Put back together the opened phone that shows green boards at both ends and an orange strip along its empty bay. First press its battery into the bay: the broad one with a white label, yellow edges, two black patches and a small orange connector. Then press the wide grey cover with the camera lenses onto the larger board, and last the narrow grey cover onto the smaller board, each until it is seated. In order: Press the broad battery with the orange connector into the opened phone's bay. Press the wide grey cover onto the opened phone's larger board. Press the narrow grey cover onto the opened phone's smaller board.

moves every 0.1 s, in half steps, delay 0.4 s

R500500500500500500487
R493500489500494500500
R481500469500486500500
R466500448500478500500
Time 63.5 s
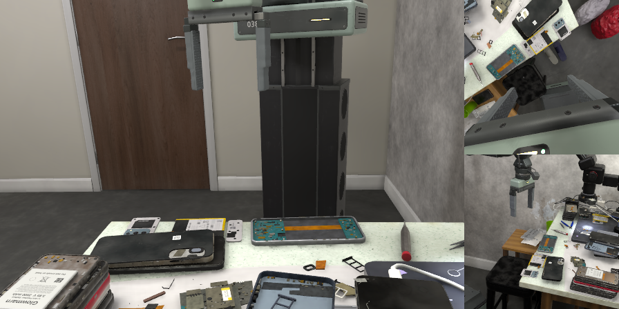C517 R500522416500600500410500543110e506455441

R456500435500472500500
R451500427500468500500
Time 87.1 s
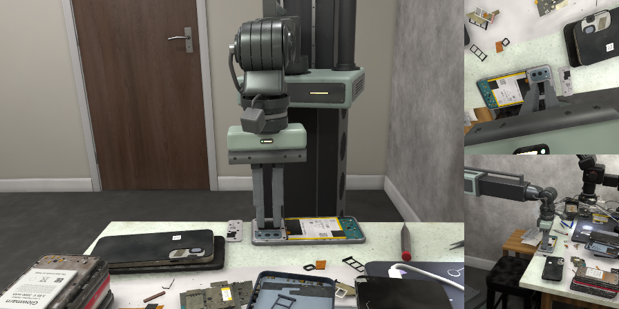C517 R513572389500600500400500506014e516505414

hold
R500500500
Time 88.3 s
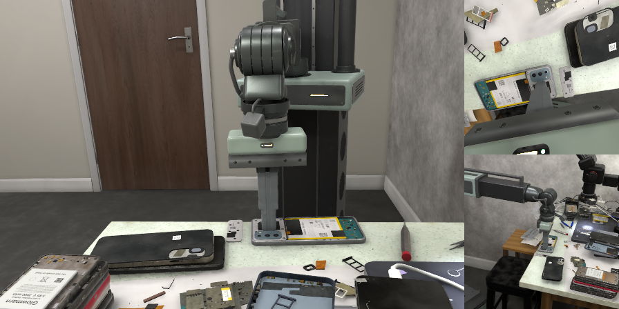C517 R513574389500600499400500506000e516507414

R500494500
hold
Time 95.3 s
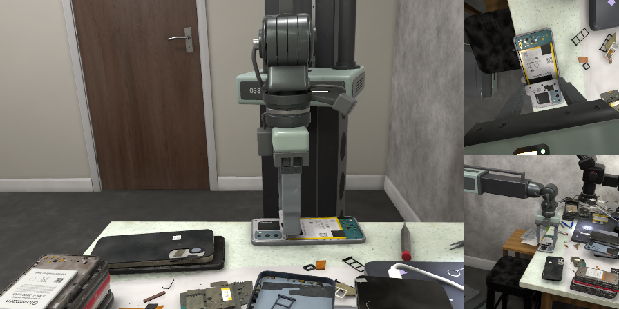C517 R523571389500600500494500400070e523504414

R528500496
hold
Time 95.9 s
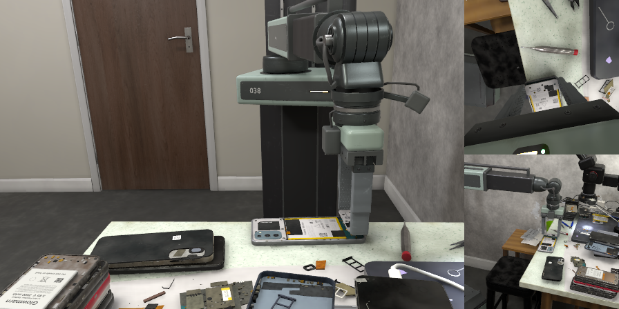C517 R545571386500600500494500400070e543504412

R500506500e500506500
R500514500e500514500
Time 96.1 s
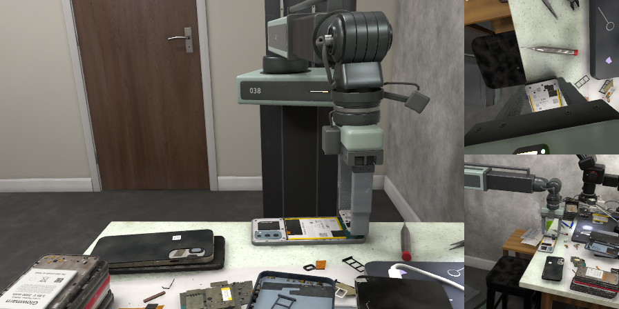C517 R545571386500600500494500400070e543504412

R500516500e500516500
hold
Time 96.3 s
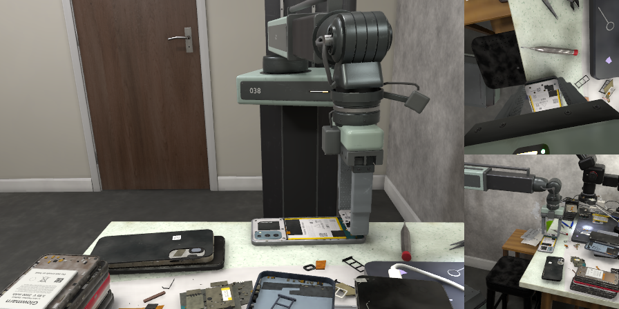C517 R545571386500600500494500400070e543504412

hold
hold
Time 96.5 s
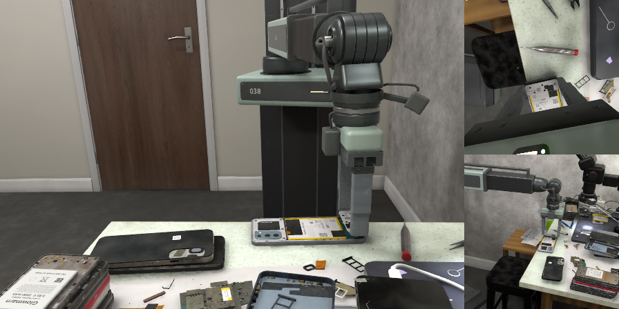C517 R545572386500600500494500400070e543504412

hold
R500500500500500500510
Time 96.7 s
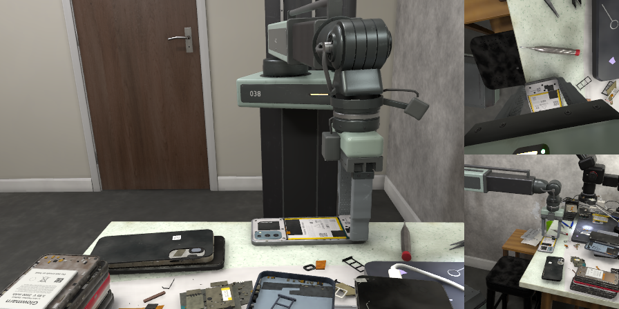C517 R545573386500600500494500400070e543506412

R500500500500500500505
hold
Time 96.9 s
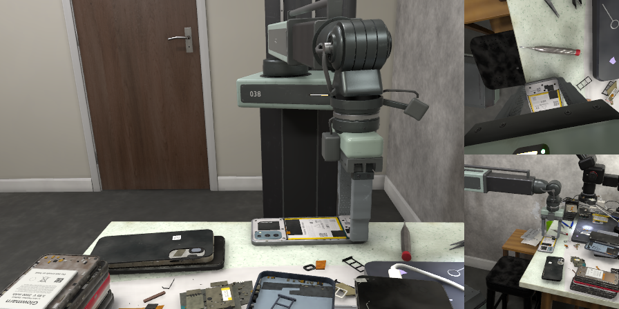C517 R545573386500600500494500400070e543506412

hold
hold
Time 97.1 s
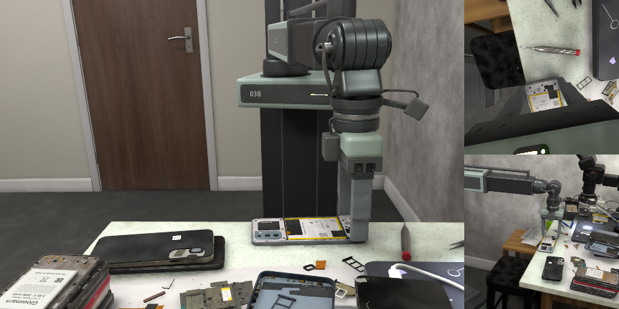C517 R545573386500600500494500400070e543506412

hold
hold
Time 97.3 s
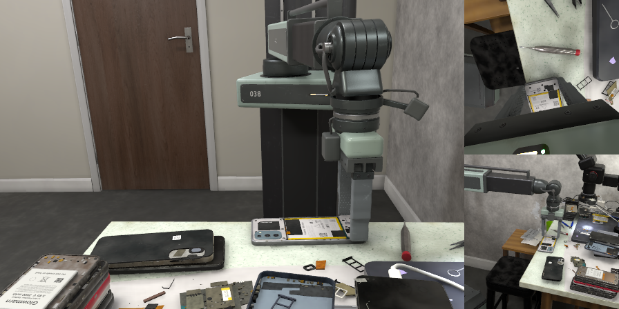C517 R545573386500600500494500400079e543506412

hold
hold
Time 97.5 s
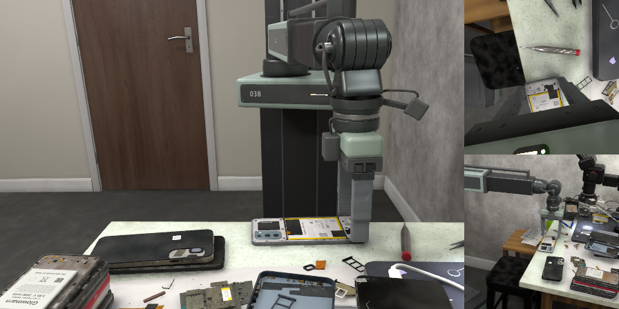C517 R545573386500600500494500400075e543506412

R500496500
R500492500
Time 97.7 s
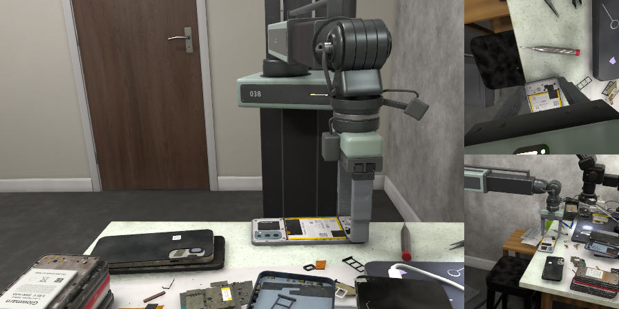C517 R545573386500600500494500400075e543506412

R500492500
hold
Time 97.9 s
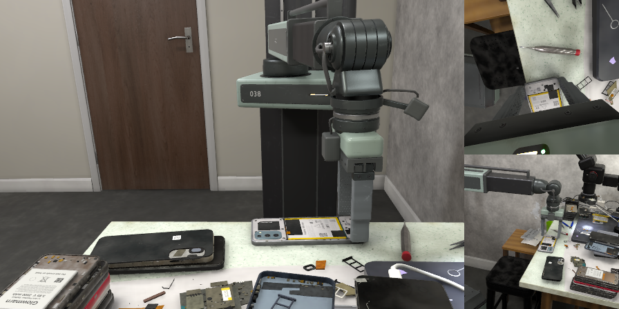C517 R545573386500600500494500400075e543506412

hold
R500500500500500500460
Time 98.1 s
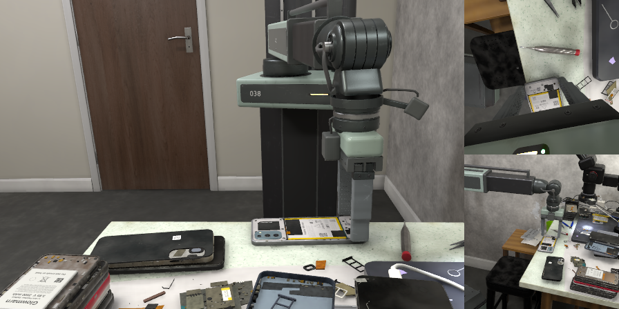C517 R545573386500600500494500400075e543506412

R500500500500500500460
R500500500500500500460
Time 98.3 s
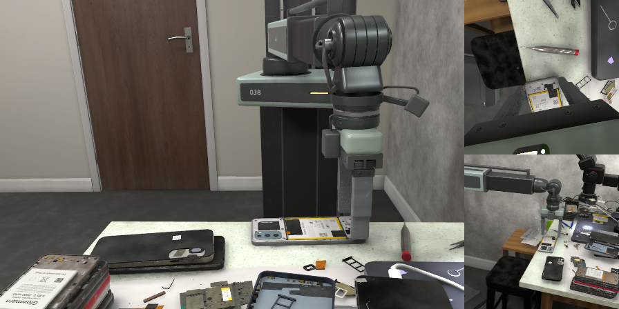C517 R545572386500600500494500400075e543505412

hold
R500500500500500500460
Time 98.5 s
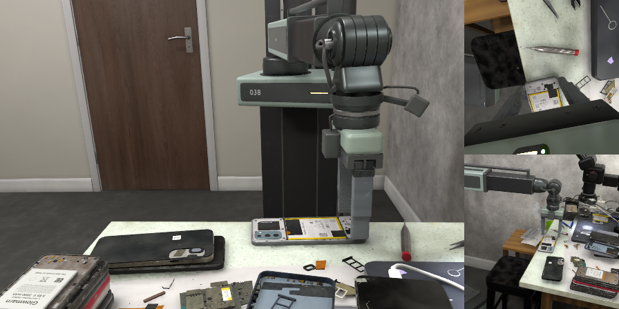C517 R545572386500600500494500400075e543505412

R500500500500500500460
hold
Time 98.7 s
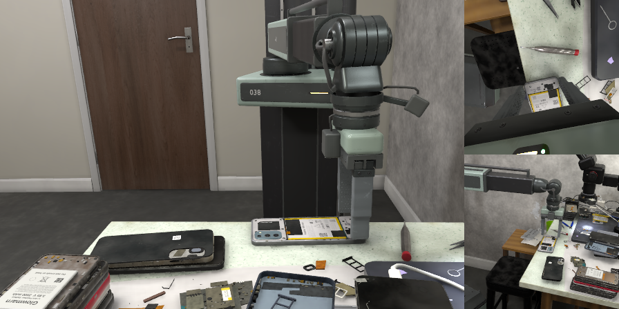C517 R545572386500600500494500400075e543505412

hold
hold
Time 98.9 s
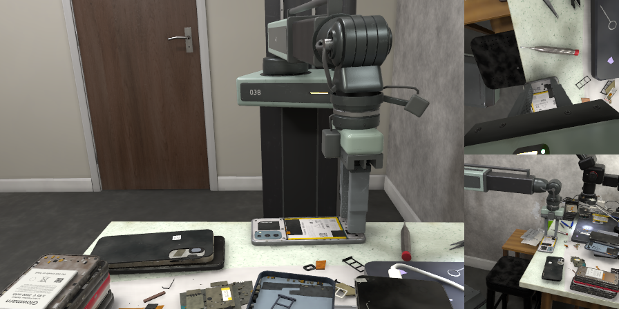C517 R545572386500600500494500400035e543505412

hold
hold
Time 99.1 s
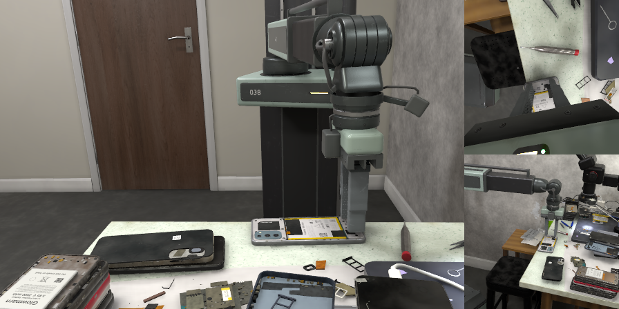C517 R545572386500600500494500400024e543505412

hold
R500502500
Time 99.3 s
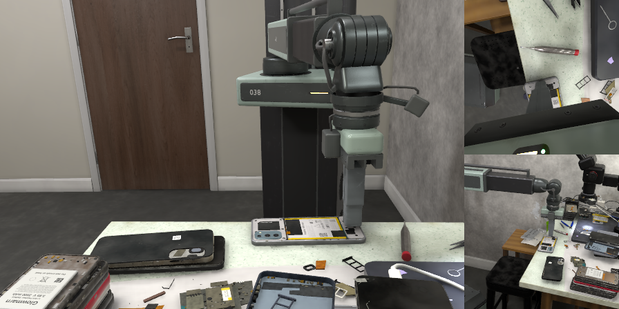C517 R545572386500600500494500400000e543505412

R500506500
R500510500
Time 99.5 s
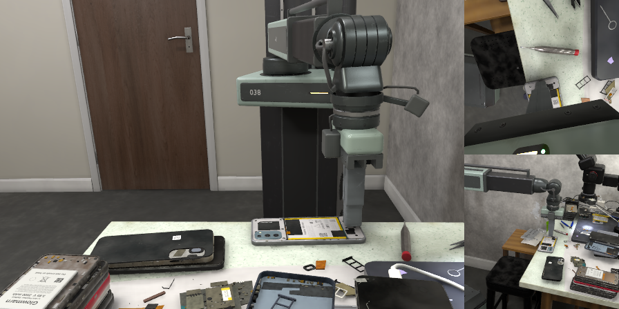C517 R545572386500600500494500400000e543505412

hold
hold
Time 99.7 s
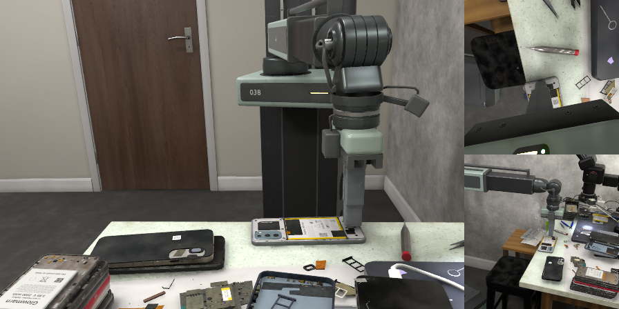C517 R545572386500600500494500400000e543505412

R500502500
hold
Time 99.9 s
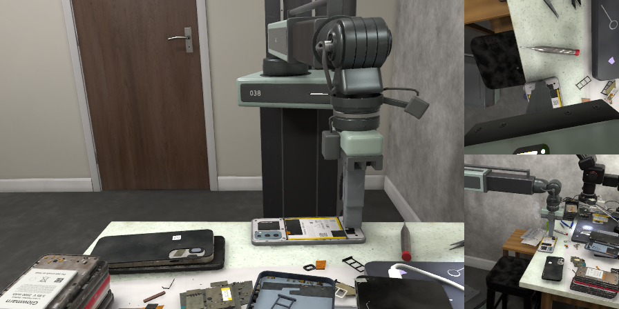C517 R545573386500600500494500400000e543506412

hold
R500500500
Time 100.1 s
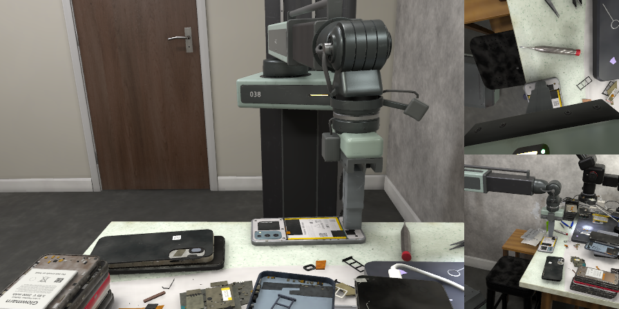C517 R545573386500600500494500400000e543507412

R500492500e500492500
R500478500e500476500
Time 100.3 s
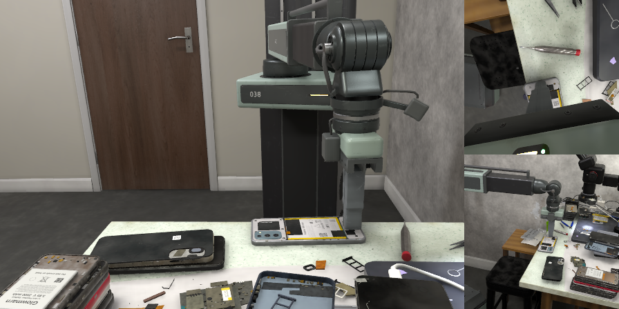C517 R545573386500600500494500400000e543507412

R499460502e500464500
R500452500e500454500
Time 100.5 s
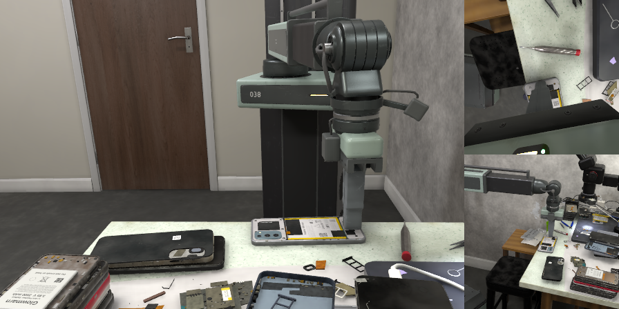C517 R545573386500600500494500400000e543507412

R500456500e501456498
R500470500e501470498
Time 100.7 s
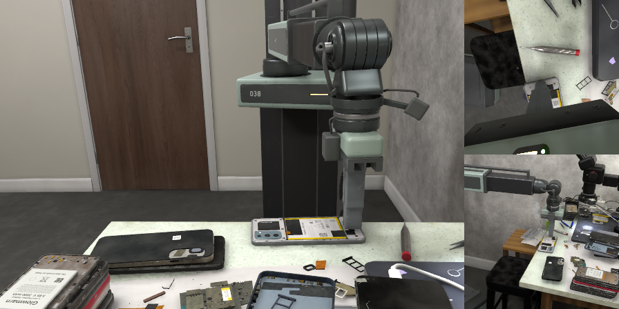C517 R545573386500600500494500400000e543506412

R500486500
R500498500
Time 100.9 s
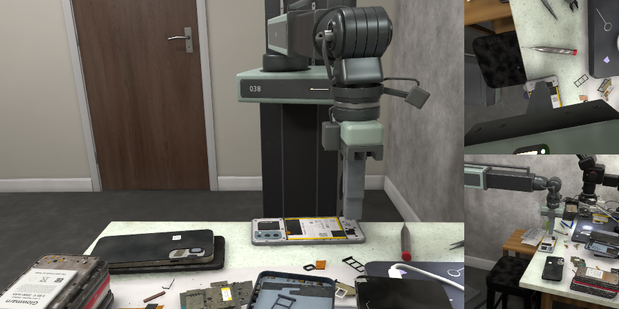C517 R545568387500600500494500400000e543502412

hold
hold
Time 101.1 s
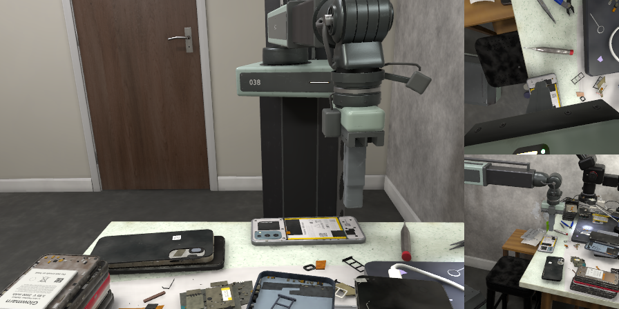C517 R545564387500600500494500400000e543497412

R488500545500500500540
R478500581500500500540
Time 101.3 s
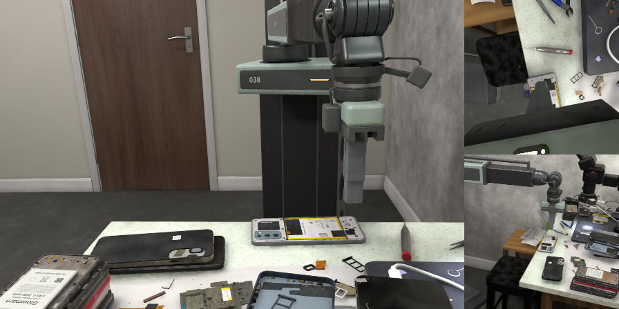C517 R545563386500600500494500400000e543496412

R483498565500500500540
R495500523502500501540
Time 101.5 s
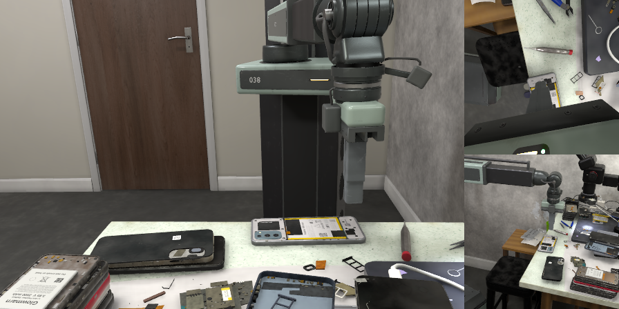C517 R545563387500600500494500400000e543496412

R500502500502500501540
R500500500500500500540
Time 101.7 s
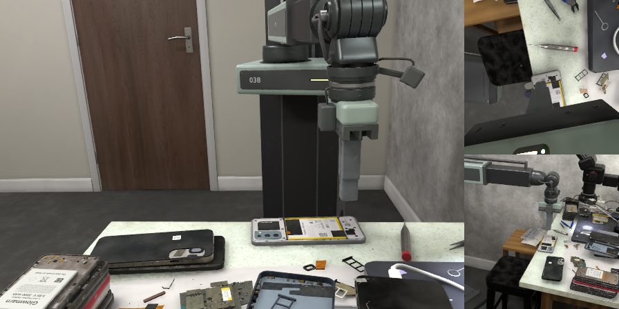C517 R543563393500600500494500400000e542496415

R500500500500500500540
R500500500500500500530
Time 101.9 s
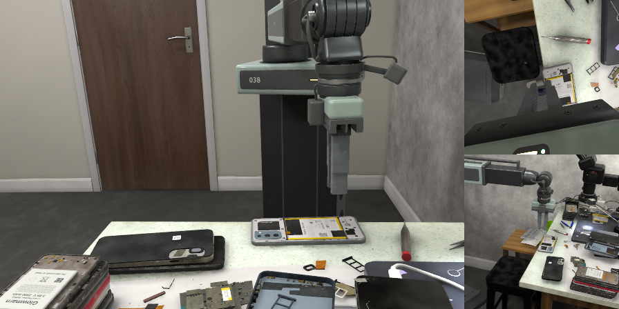C517 R541563398500600500494500400033e541496423

hold
hold
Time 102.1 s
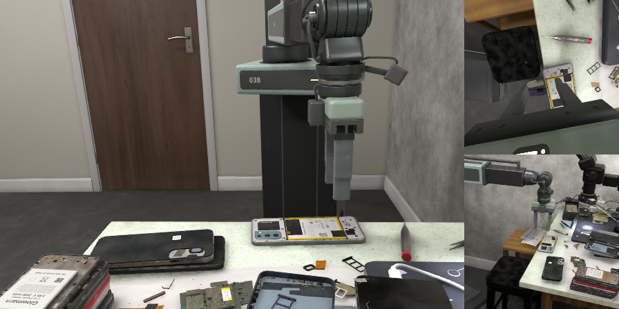C517 R541563398500600500494500400072e541496423

hold
hold
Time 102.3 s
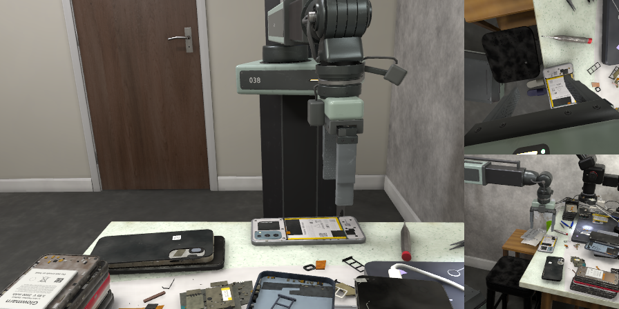C517 R541563398500600500494500400109e541496423

hold
hold
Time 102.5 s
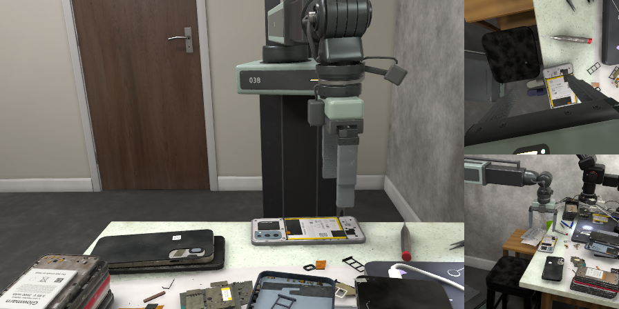C517 R541563398500600500494500400110e541496423

hold
hold
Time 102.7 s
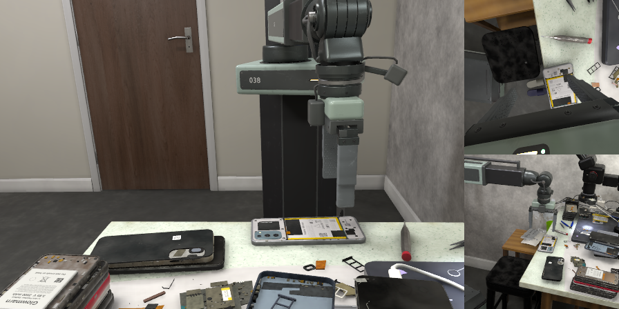C517 R541563398500600500494500400110e541496423

hold
hold
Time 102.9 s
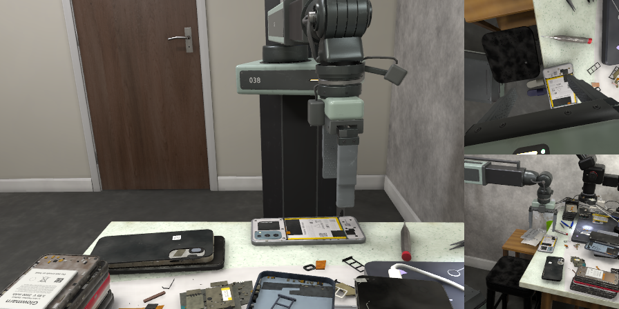C517 R541563398500600500494500400110e541496423

hold
hold
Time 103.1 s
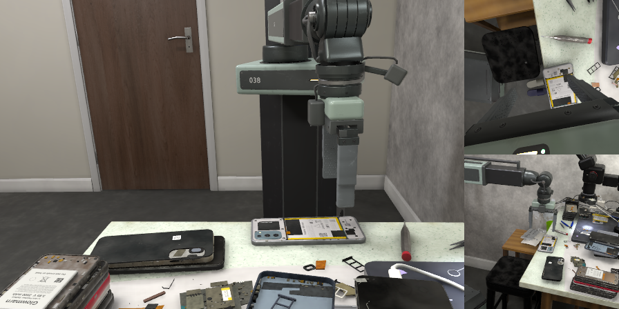C517 R541563398500600500494500400110e541496423

hold
hold
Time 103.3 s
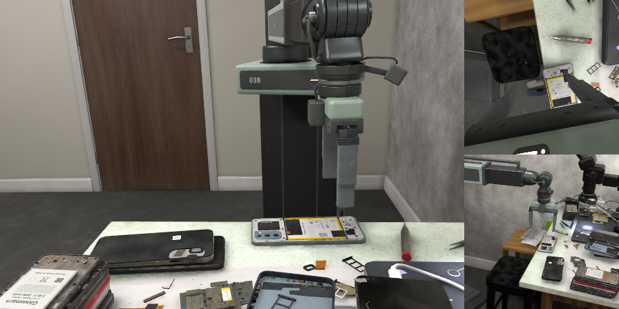C517 R541563398500600500494500400110e541496423

hold
hold
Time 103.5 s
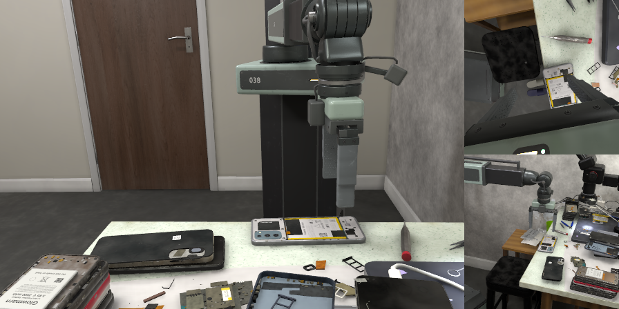C517 R541563398500600500494500400110e541496423

hold
hold
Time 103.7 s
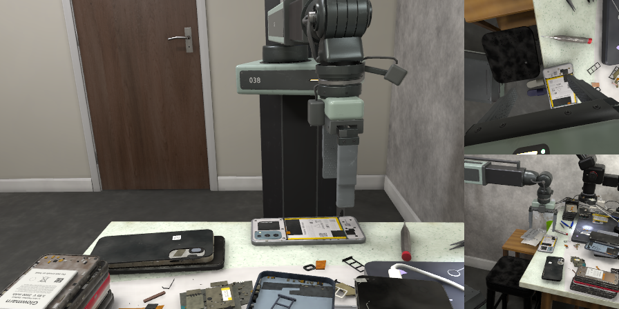C517 R541563398500600500494500400110e541496423

done
